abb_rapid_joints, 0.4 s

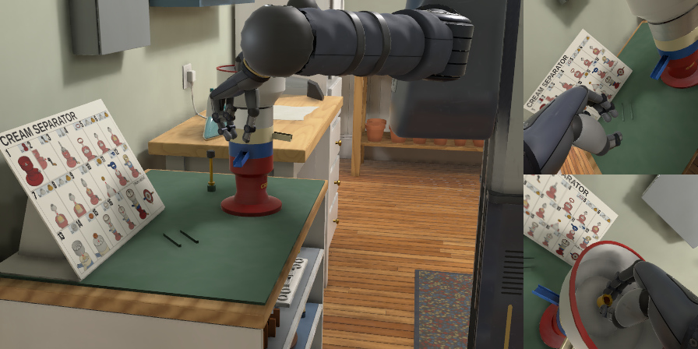R joints 72 51 -59 137 53 -100 74, 465 -168 285, 6 3 -100, 100 -3 6, 13, tips 15 31 124, 21 59 126, 6 57 125, -10 43 56, -22 42 51. L joints 97 53 -94 137 60 -69 64, 432 108 248, 0 0 -100, -89 45 0, 23, tips 15 -28 124, 24 -66 125, 7 -66 125, -10 -40 66, -21 -38 59. Torso joints 710. Base. Camera 156 1319 517, 18 -95 -27, -98 -19 0
T_ROB_R: MoveAbsJ [71.6,51.4,-59.1,136.7,52.7,-99.8,74.0], vmax, fine, tool0;
T_ROB_R: g_MoveTo 12.6;
T_ROB_R: Set_thumb [14.8,30.6,124.2];
T_ROB_R: Set_index [21.4,59.3,125.8];
T_ROB_R: Set_middle [6.2,57.1,125.2];
T_ROB_R: Set_ring [-10.0,42.8,55.8];
T_ROB_R: Set_little [-21.8,41.8,51.0];
T_ROB_L: MoveAbsJ [97.1,52.5,-94.4,137.2,60.3,-69.3,64.4], vmax, fine, tool0;
T_ROB_L: g_MoveTo 23.0;
T_ROB_L: Set_thumb [15.0,-27.9,124.0];
T_ROB_L: Set_index [23.8,-66.0,125.0];
T_ROB_L: Set_middle [6.6,-65.9,125.3];
T_ROB_L: Set_ring [-10.3,-40.0,65.7];
T_ROB_L: Set_little [-21.4,-38.5,59.2];
Set_torso [709.9];
Set_base [0.0,0.0,0.0];

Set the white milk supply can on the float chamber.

T_ROB_R: MoveAbsJ [70.9,51.3,-59.7,136.9,51.5,-99.7,74.2], vmax, fine, tool0;
T_ROB_R: g_MoveTo 0.3;
T_ROB_R: Set_thumb [18.4,51.9,116.7];
T_ROB_R: Set_index [19.9,41.2,118.1];
T_ROB_R: Set_middle [6.1,52.9,123.3];
T_ROB_R: Set_ring [-10.5,42.3,56.2];
T_ROB_R: Set_little [-21.4,41.6,51.1];
T_ROB_L: g_MoveTo 23.3;
T_ROB_L: Set_thumb [15.0,-28.0,124.0];
T_ROB_L: Set_middle [6.7,-65.9,125.3];
T_ROB_L: Set_ring [-10.3,-39.9,65.6];
T_ROB_L: Set_little [-20.6,-38.6,58.9];
